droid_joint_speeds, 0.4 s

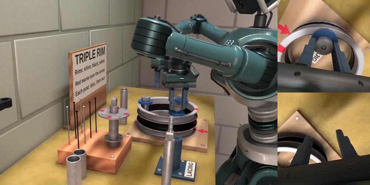R joints 114 48 -111 121 -78 79 95, 378 -174 144, 0 0 -100, -42 -91 0, 49. L joints 106 31 -99 135 -79 81 -142, 270 83 136, -2 3 -100, 90 43 0, 33. Torso joints 448. Base. Camera 176 1013 456, 24 -93 -29, -96 -26 4

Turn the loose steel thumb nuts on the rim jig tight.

[0.00, 0.00, 0.00, 0.00, 0.00, 0.00, 0.00, 0.56, 0.00, 0.00, 0.00, 0.00, 0.00, 0.00, -0.01, 0.57, 0.000, 0.000, 0.000, 0.000]
